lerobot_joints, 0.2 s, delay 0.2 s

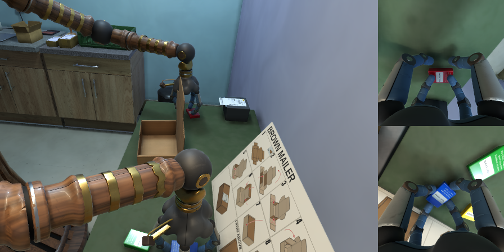R joints 59 69 -99 83 70 -79 -52, 709 -430 819, 0 0 -100, 19 98 0, 41, tips 0 -31 179, 42 0 179, 0 30 179, -44 0 178. L joints 39 60 -80 73 56 -87 -5, 801 268 833, 6 1 -100, -80 60 -5, 57, tips 0 39 179, 38 0 179, 0 -38 179, -39 0 178. Torso joints 383. Base. Camera 631 -798 1453, 15 82 -55, 99 -13 6
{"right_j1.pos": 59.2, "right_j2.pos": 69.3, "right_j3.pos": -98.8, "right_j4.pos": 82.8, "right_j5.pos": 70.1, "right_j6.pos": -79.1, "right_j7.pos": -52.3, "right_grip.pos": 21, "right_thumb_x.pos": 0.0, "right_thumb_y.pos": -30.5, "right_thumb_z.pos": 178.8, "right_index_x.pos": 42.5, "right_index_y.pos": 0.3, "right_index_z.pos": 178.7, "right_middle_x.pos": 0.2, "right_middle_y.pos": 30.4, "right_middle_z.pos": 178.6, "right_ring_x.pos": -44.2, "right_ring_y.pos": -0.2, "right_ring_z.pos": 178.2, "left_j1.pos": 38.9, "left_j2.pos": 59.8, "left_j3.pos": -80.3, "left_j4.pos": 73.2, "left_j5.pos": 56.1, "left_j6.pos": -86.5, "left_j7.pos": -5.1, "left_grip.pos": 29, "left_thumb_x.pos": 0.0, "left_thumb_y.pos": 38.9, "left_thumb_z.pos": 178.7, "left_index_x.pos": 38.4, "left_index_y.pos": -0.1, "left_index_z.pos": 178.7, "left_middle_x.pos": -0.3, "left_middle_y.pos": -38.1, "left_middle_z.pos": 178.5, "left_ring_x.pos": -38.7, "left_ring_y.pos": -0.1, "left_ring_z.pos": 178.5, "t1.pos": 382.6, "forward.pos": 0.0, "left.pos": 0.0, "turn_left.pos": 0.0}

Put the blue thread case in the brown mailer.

{"right_j1.pos": 60.5, "right_j2.pos": 73.6, "right_j3.pos": -96.3, "right_j4.pos": 87.9, "right_j5.pos": 73.6, "right_j6.pos": -83.1, "right_j7.pos": -50.1, "right_grip.pos": 13, "right_thumb_x.pos": 0.0, "right_thumb_y.pos": -20.3, "right_thumb_z.pos": 174.1, "right_index_x.pos": 27.1, "right_index_y.pos": 0.2, "right_index_z.pos": 173.1, "right_middle_x.pos": 0.2, "right_middle_y.pos": 16.7, "right_middle_z.pos": 172.1, "right_ring_x.pos": -29.7, "right_ring_y.pos": -0.5, "right_ring_z.pos": 173.5, "left_j1.pos": 38.0, "left_j2.pos": 62.4, "left_j3.pos": -78.8, "left_j4.pos": 72.9, "left_j5.pos": 58.9, "left_j6.pos": -89.6, "left_j7.pos": -7.8, "left_grip.pos": 37, "left_thumb_x.pos": 0.0, "left_thumb_y.pos": 47.9, "left_thumb_z.pos": 178.7, "left_index_x.pos": 47.4, "left_index_y.pos": -0.1, "left_index_z.pos": 178.7, "left_middle_x.pos": -0.5, "left_middle_y.pos": -48.2, "left_middle_z.pos": 179.2, "left_ring_x.pos": -48.5, "left_ring_y.pos": -0.2, "left_ring_z.pos": 179.2, "t1.pos": 383.3, "forward.pos": 0.0, "left.pos": 0.1, "turn_left.pos": 0.0}
